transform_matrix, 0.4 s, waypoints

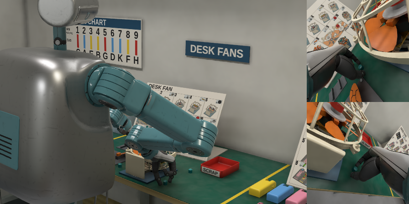R 416 -115 817, 8 -2 -100, 94 -34 8, 13, tips 15 27 125, 15 67 125, 7 43 74. L 555 138 816, 7 -3 -100, -94 34 -8, 15, tips 15 -26 124, 15 -67 125, 6 -43 75. Base. Camera -754 -1112 1478, 72 65 -23, 67 -74 1
right matrix: 0.337 0.938 0.077 0.416 0.941 -0.336 -0.025 -0.115 0.003 0.080 -0.997 0.817; gripper: 0.013; thumb: 0.015 0.027 0.125; index: 0.015 0.067 0.125; middle: 0.007 0.043 0.074
left matrix: -0.339 -0.938 0.071 0.555 -0.941 0.338 -0.026 0.138 0.000 -0.076 -0.997 0.816; gripper: 0.015; thumb: 0.015 -0.026 0.124; index: 0.015 -0.067 0.125; middle: 0.006 -0.043 0.075
base: 0.000 0.000 0.000

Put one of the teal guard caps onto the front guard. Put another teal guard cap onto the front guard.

right matrix: 0.337 0.938 0.077 0.416 0.942 -0.336 -0.027 -0.115 0.001 0.081 -0.997 0.814; gripper: 0.000; thumb: 0.016 0.035 0.125; index: 0.016 0.058 0.126
left matrix: -0.346 -0.936 0.067 0.555 -0.938 0.345 -0.025 0.139 0.000 -0.072 -0.997 0.814; gripper: 0.005; thumb: 0.015 -0.032 0.124; index: 0.016 -0.060 0.125; middle: 0.006 -0.044 0.074
